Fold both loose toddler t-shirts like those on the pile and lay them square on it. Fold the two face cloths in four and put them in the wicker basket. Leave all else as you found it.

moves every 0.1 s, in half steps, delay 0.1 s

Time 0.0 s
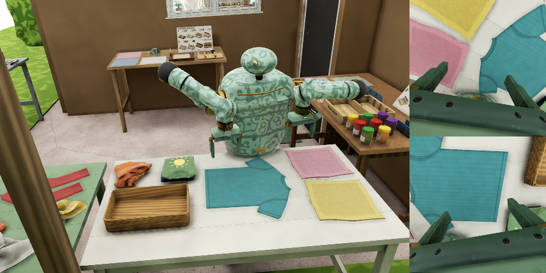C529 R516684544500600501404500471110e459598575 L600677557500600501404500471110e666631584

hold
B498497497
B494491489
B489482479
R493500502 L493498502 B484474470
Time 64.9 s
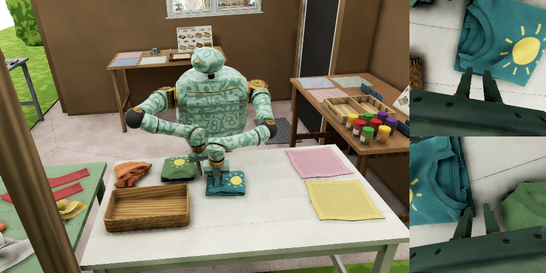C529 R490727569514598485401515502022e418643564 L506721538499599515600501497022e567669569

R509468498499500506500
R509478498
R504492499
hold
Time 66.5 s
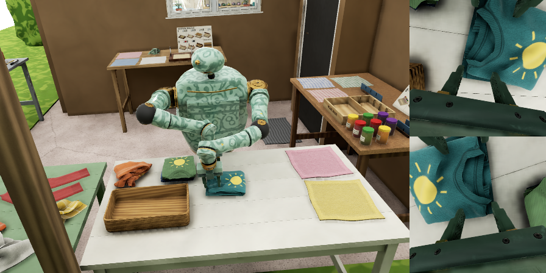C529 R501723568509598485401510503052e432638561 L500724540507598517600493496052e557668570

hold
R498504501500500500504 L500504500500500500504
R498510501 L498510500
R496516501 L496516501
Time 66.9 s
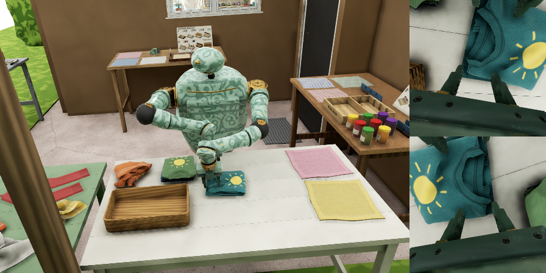C529 R501723568509598485401510503056e432638561 L500724540507598516600493496056e557668570

R496520501 L496518501
R496522501500498500500 L496518499498498500500
R498520501 L496518499
R498516501 L498514501
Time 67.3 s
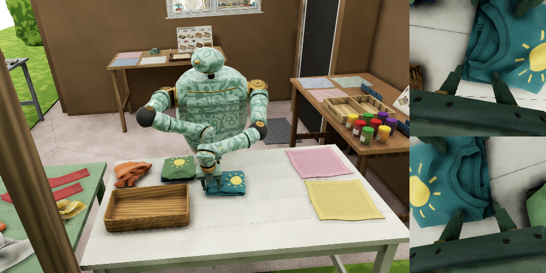C529 R500728568509598485401510502056e432642560 L499728539507598516600493497056e556671570

R497510503 L498508501
R498504501 L500504500
hold
hold
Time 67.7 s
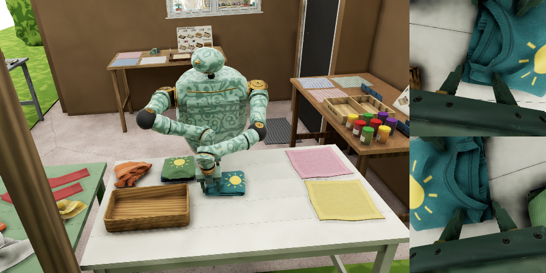C529 R500730568510598485401510502056e432644560 L499731539507598516600493497056e555672571

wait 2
R500500500
R500502500 L500502502
L500504502
R502502500 L501506502
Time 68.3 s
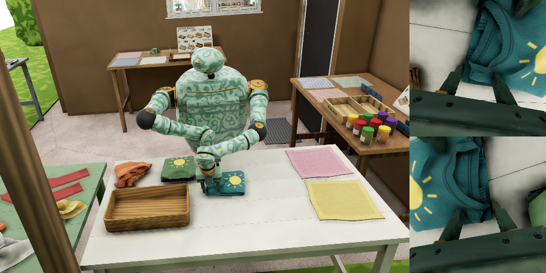C529 R500731568510598485401510502056e432644560 L499731539507598516600493497056e555672571

R502502500 L501506502
L500506502
R500502500 L500504502
L501504502
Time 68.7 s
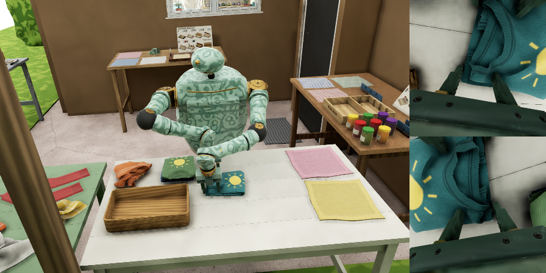C529 R500731568510598485401510502056e432644560 L499732540507598516600493497056e555673571

R500502500
R500502500 L500504502
R500502500
R500502500
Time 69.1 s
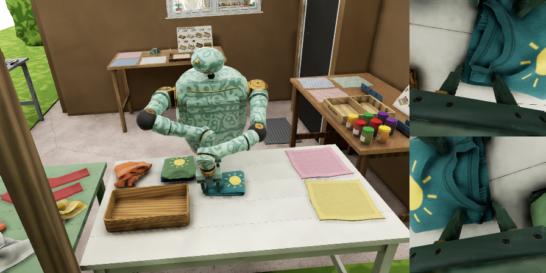C529 R500731568510598485401510502056e432645560 L499732540507599516600493497056e555673571

R500502500 L501506502
R500504500
L502504500
hold
hold
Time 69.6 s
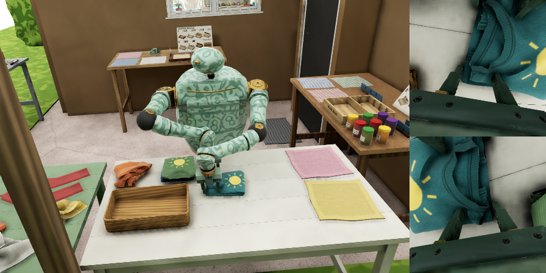C529 R500732568510598485401510502056e432645560 L499732540507599516600493497056e555673571

hold
hold
hold
hold
R500504500
L501506502
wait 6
R500504500500500500490 L500504502500500500490
R500504500500500500490 L500506502500500500490
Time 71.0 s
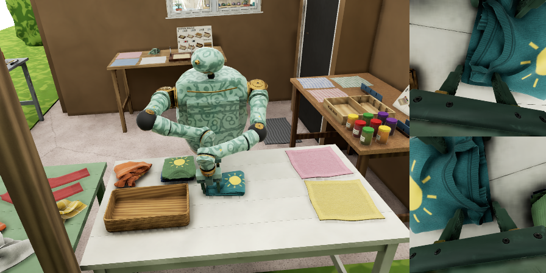C529 R500732568510598485401511502054e432645560 L499732540507599515600493497056e555673571

R498504500500500502490 L501506502502500500490
R498504500500500502490 L500504502502500500490
R498504501501500502490 L500506500500500500490
R498506501501500502490 L500506502500500500490
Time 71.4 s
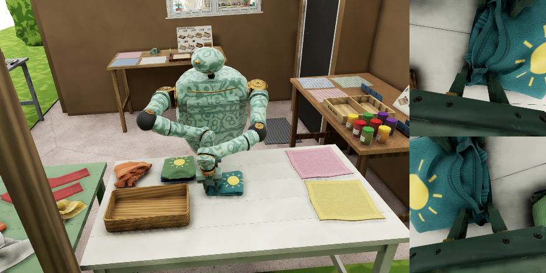C529 R500732568511598485401511501034e432646560 L499732540508598516600493497036e555673571

R498506500500500502490 L500506502502500500490
R498506500500502502490 L498506501501500502490
R496506501501502502490 L498506501500500502490
R498506500501500502491 L500508500500500500490
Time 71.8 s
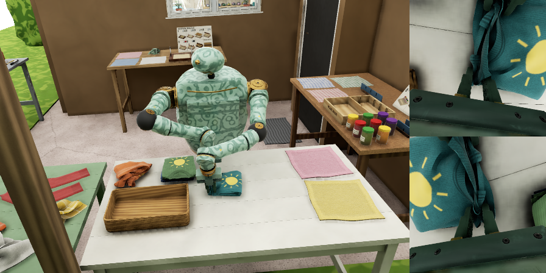C529 R500732568510598484401511502015e432645560 L499732540508598516600493497019e555673571

R498506500502500500492 L500508500502500500491
R498506500500500500494 L500506500502500500493
R498506500500500502495 L500506500500500500493
L500508500500500502495
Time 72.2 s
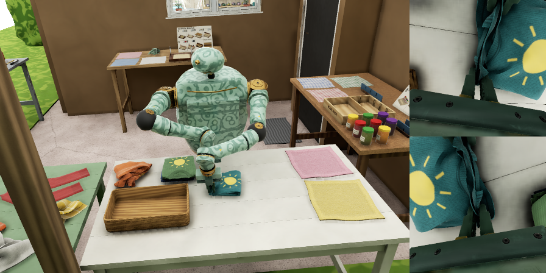C529 R500732568511598484401511502008e432645560 L499732540508598516600492497011e554673571

L500508500500500502495
L500506500500498500495
hold
hold
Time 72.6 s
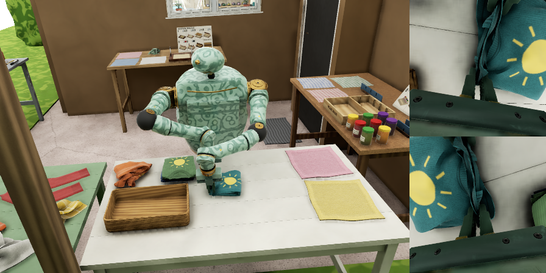C529 R500732568510598484401511502008e432645560 L499732540508598516600493497010e555673571

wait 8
R496506501
hold
hold
R498506500
hold
hold
hold
hold
hold
hold
hold
R498498501501500502500 L500496500500500502500
R498488501503500505500 L500488500499500504500
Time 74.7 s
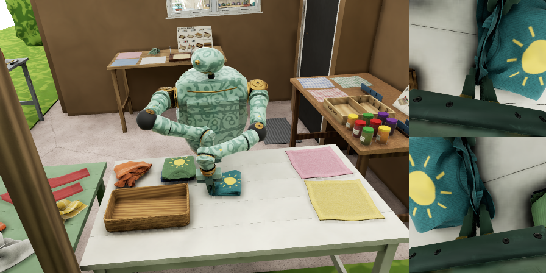C529 R500731568510598484401511502008e432645560 L499732540508598516600493497010e555673571

R501480502502500507500 L502478499500500506500
R504472501500502506500 L504468499500500506500
R506468501500502506500 L506466500499500506500
R508468502500500506500 L506468500499500504500
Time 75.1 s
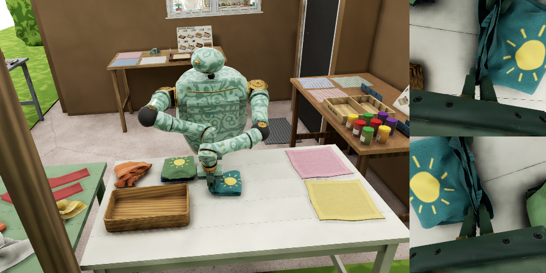C529 R500727568506599485400506503008e434641560 L500727539503599516600497497010e558671570

R512470501500500506500 L512468501501500504500
R514470501 L514470501500500506500
R514476501499500504500 L512478501
R510484500 L508484500501498502500
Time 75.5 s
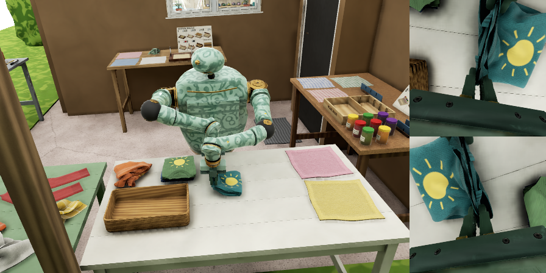C529 R503720568502599485400502503007e438634561 L503720539500599515600501497010e563668569

hold
L502498500
R500500502
hold
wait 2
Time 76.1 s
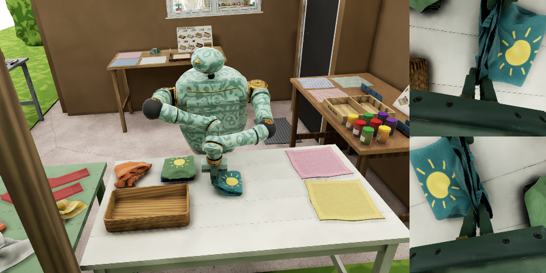C529 R504719568501599485400502503007e440633561 L503719539499599516600502497010e565667569

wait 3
R512480501500498502500 L510480500498498500500
R525460500 L521462499
R533446502500496502500 L533448500500496500500
R533440502500494502500 L537438501500492498500
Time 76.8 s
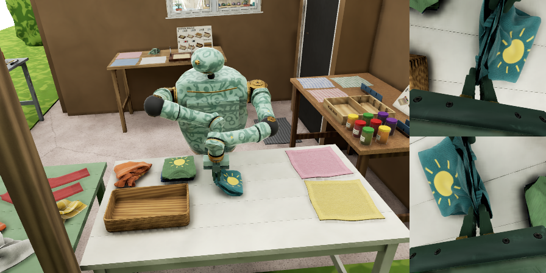C529 R508713567500599485400501502007e442629562 L507713539499599515600501498010e568665569

R520440503500486502500 L534438502500488498500
R508442502500480502500 L532442504500480498500
R500444502500474500500 L531444508500472500500
R497446503500470500500 L531446510500470500500
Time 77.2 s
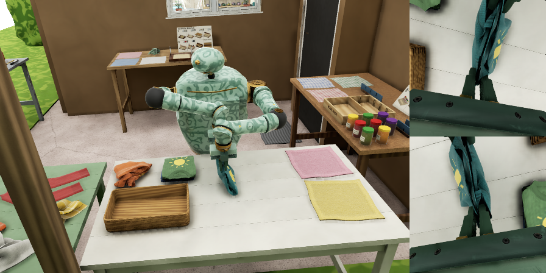C529 R511700568501599485401499490007e444622564 L514700540498599515599500510010e576655568

R495452505500468500500 L528452511502468500500
R493460504500468500500 L523460514502466500500
R491468504500468500500 L519468515500468500500
R491476504500468500500e478510499 L515476514500468500500
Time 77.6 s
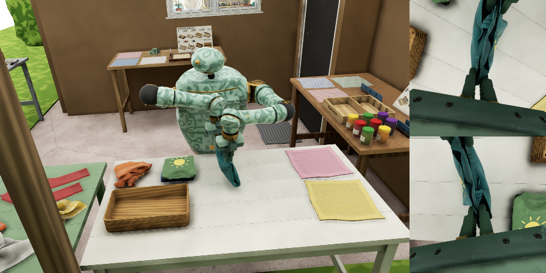C529 R510690568505599486406500466007e438619566 L520691542494599514594501534010e584647570

R488482505500468502500e478514497 L512482517502468500500
R484486504500468502500 L510484519502468500500
R483486504498466500500 L509484521500466500500
R480486505500468500500 L508486525500466500500
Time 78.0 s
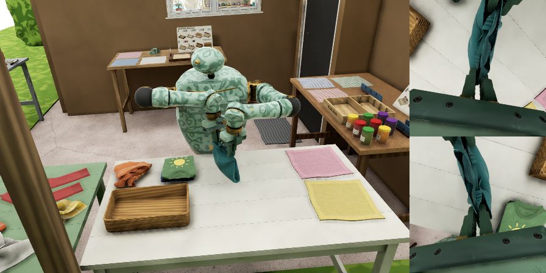C529 R507687569508599487417500444007e433621566 L523687546491599512583501556009e590642572

R478488505500468500500 L508488527500468500500
R479490503500468500500 L508490527500468500500
R479492501500468500500 L504492526502468500500
R481494501500468500500 L501494527502468500500
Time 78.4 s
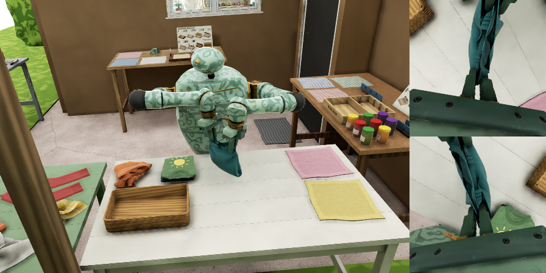C529 R503684570511599490434500425007e426624566 L524684551488599509566501575009e596638575

R483494502500468502500 L501494527500468500500
R485496502500468502500 L500494527500466500500
R487498501500468500500 L500496527500466500500
R488498499500468500500 L499498529500468500500
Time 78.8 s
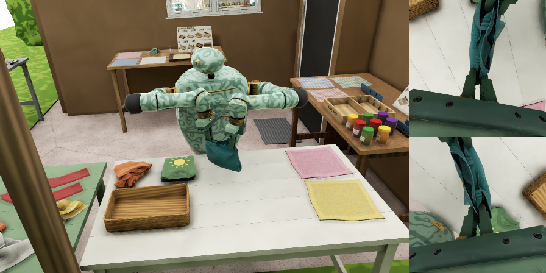C529 R499683570513599493454500411007e421627566 L524683557486599506546501589009e599634577

R488496499500468500500 L497498528501468502500
R490496500498468500500 L497498528501468502500
R490498500498466500500 L499498531500468500500
R490498500500466500500 L497496530500468500500
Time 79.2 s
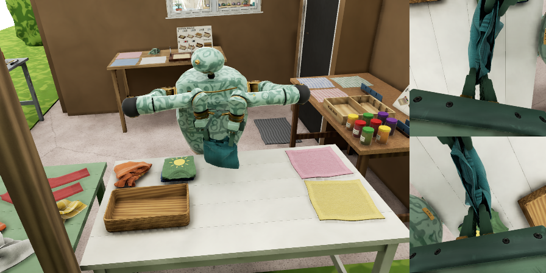C529 R497683570515599496477500403007e417632566 L524683563484599503523501597009e602631580

R490498500500468500500 L496498532500468500500
R492500498500470502500e495522497 L496500532502468500500
R494500499500476502500 L498498524502474500500
R496500499500482500500 L498498516500482500500
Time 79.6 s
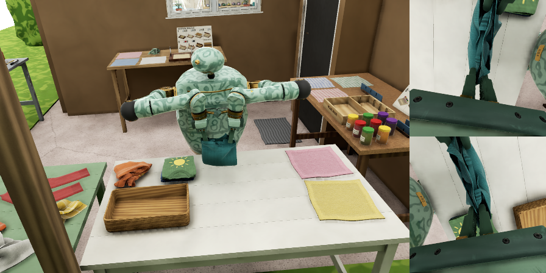C529 R495683569515599500501500400007e415636566 L523683570484599499499501600009e603627582

hold
L499500506
R500498500
hold
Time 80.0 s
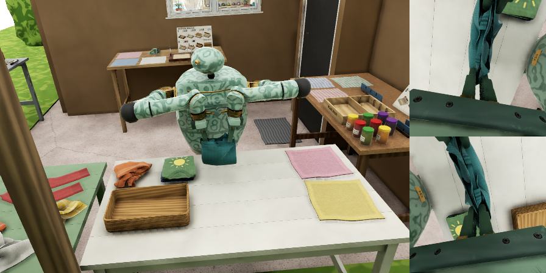C529 R495683569515599501506500400007e414637566 L523683571484599498494501600009e603625582

hold
L500498500 B499499500
R500498502500498500500 L500498500500498500500 B496495500
B492489500
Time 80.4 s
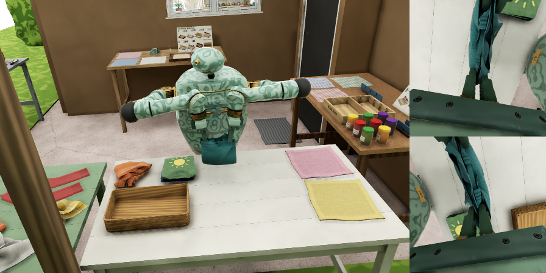C529 R494683569515599501506500400007e414637566 L523683571484599498494501600009e603625582

B486482500
L497498503 B481476499
B477470499
B474466500
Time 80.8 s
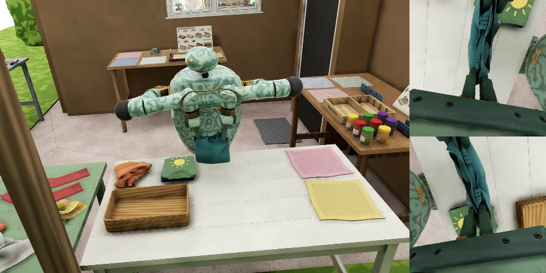C529 R485683575515599501507500400007e406637571 L513683577484599498494501600009e595625588

B471462500
B469460499
B469460499
B470461499
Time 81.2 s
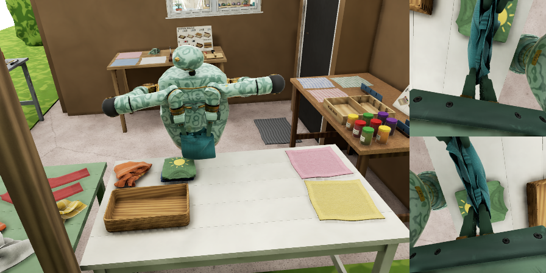C529 R467683587515599501506500400007e389637583 L495683589484599498494501600009e578625599

B471462500
B473465500
B476470500
B480475499
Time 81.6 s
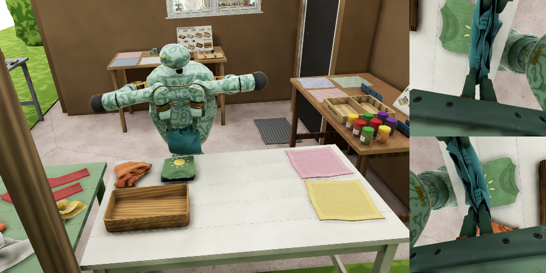C529 R450682599515599501506500400007e372637595 L478683601484599498494501600009e560625610

B486481499
B491488500
hold
hold
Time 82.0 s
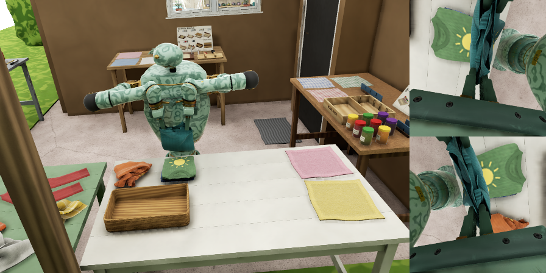C529 R442683604515599501506500400007e362637601 L470683606484599498494501600009e551625616

hold
hold
hold
hold
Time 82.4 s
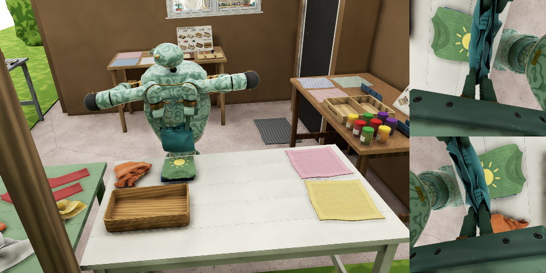C529 R443683603515599501506500400007e362637601 L471683605484599498494501600009e551625616

hold
hold
hold
hold
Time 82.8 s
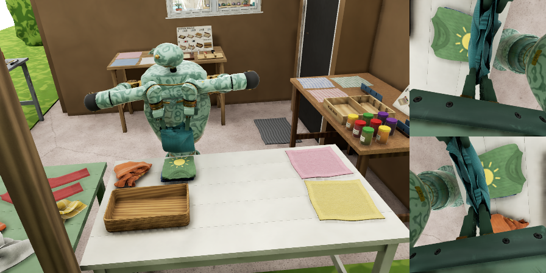C529 R443683603515599501506500400007e362637601 L471683605484599498494501600009e551625616

hold
hold
hold
hold
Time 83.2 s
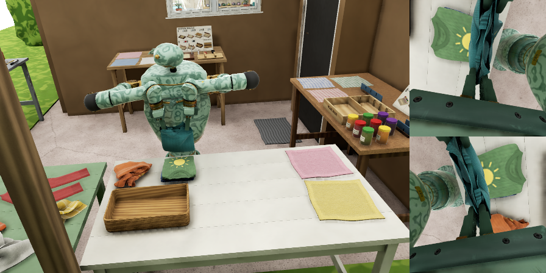C529 R443683604515599501506500400007e362637601 L471683605484599498494501600009e551625616

hold
hold
hold
hold
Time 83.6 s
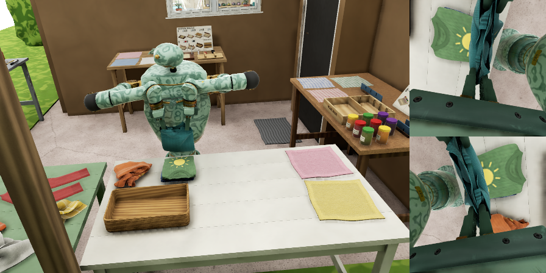C529 R443683604515599501506500400007e362637601 L471683605484599498494501600009e551625616

hold
hold
hold
hold
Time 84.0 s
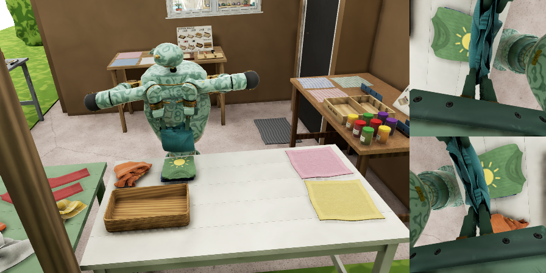C529 R443683604515599501506500400007e362637601 L471683605484599498494501600009e551625616

hold
hold
hold
hold
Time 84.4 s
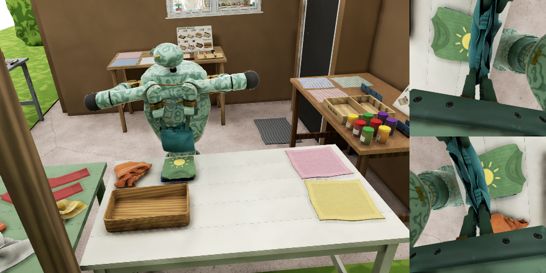C529 R443683604515599501506500400007e362637601 L471683605484599498494501600009e551625616

hold
hold
hold
hold
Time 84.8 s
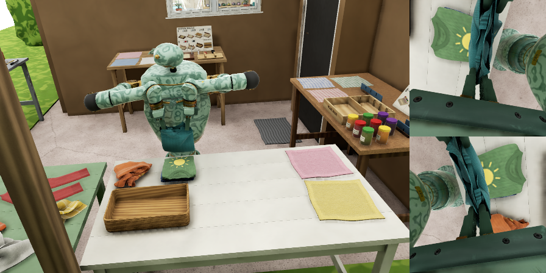C529 R443683604515599501506500400007e362637601 L471683605484599498494501600009e551625616

hold
hold
hold
hold
hold
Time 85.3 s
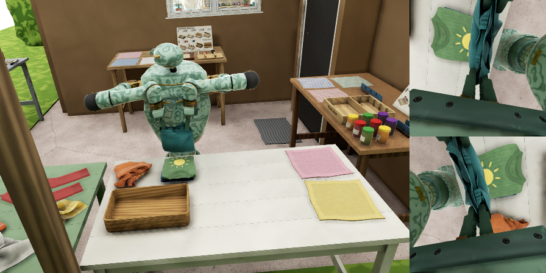C529 R443683604515599501506500400007e362637601 L471683605484599498494501600009e551625616

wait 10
R501510494 L501508494
R501522486 L502520484
R502528476 L502528476502498500500
R501530469502498500500 L503528470504498499500
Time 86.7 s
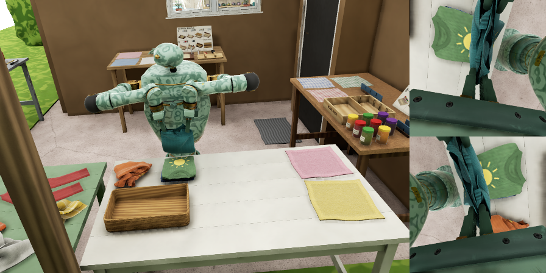C529 R443686601515599501506500400007e363639601 L471686603484599499494500600009e551627616

R503528464504498499500 L505526464506498500500
R503524462508500500500 L503524462508500500500
R502524459510500500500 L502522459508500502500
R501524461508498500500 L504522460508500502500
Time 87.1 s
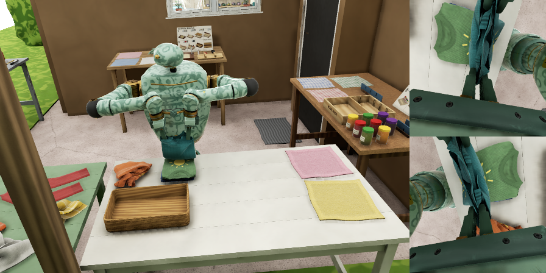C529 R444692593515599506507505400007e364645599 L472692595484599505494494600009e550632613

R501526463506498500500 L503526462506500500500
R502528466504500501500 L502528466506500500500
R502530467504500501500 L502530467
R502534467504500501500 L502534467504500501500
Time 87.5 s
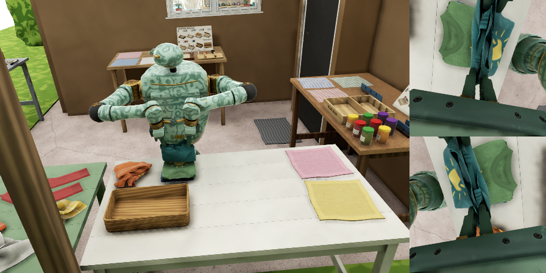C529 R444698585515598512507511401007e366650598 L473698587484598510494489599009e548638611

R501536469504500501500 L501536469504500501500
R501538471504500501500 L503536472504500501500
R500538473 L502538474
R500538475 L502540476
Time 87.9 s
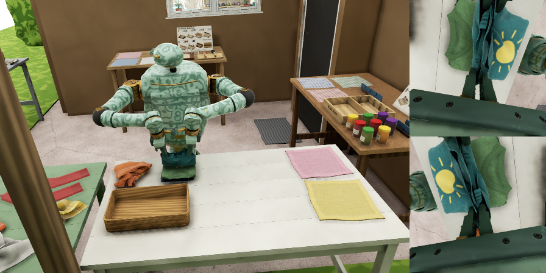C529 R445706578514598515507514401007e370656597 L473706580483598513495486599009e545644609

R501542480 L501542478
R500544482 L501544480498498500500
R502546484496500499500 L502544484496498499500
R501542488494500499500 L501542488494498499500
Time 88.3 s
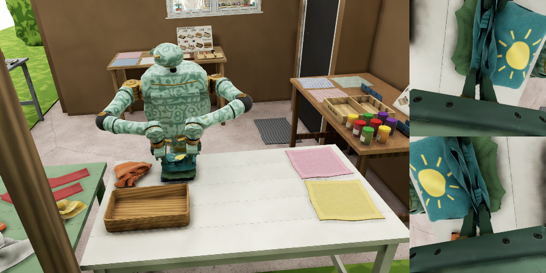C529 R445716573514598515507514401007e372662597 L473716575483598512494487599009e543651607

R500534492 L500536494
R499526496496500501500 L501524496496500499500
L502514499
R499512498
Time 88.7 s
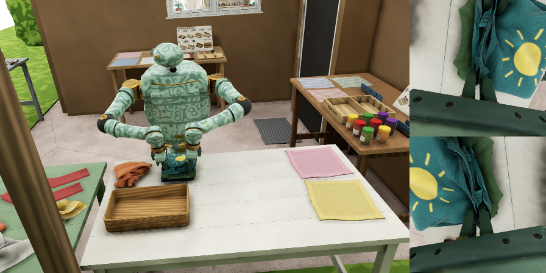C529 R445721572515598511507510401007e372666598 L473721574483598509494490599009e542655607

hold
hold
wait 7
R499506496 L503504497
R499500496 L503500495
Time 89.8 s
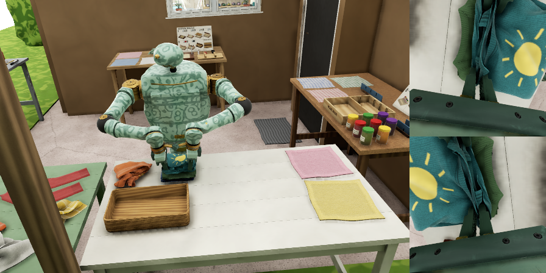C529 R445721572515598512508511401007e372667598 L473722574483598509494490599009e542656607

R501500496 L503500497
hold
hold
L502502499
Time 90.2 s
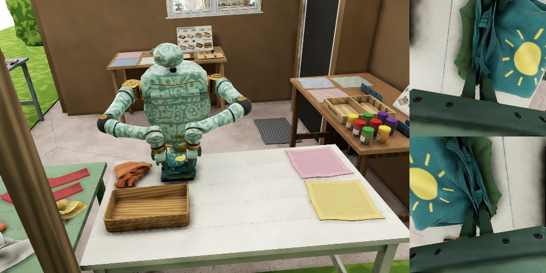C529 R445721571515598512508511401007e373666598 L473721573483598509494490599009e542655607

R499502496500500500517 L503502497500500500515
R499502489 L505502489
R499504487 L504502484
R500500494500500500497
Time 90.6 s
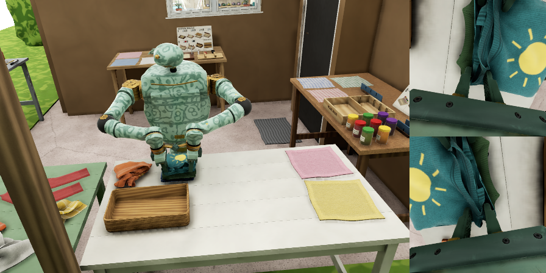C529 R445721569515598512508511401024e373666598 L474721571483598509494489599024e542655607

hold
R500500500
hold
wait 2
R500500500498500500503
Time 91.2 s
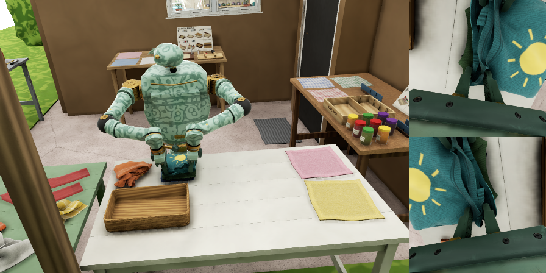C529 R445721569515598512508511401022e373666598 L474721571483598509494490599024e541655607

R500500498498500500520 L502500499500500500518
R500500492 L502500492
R499500487 L503500488
L502500492
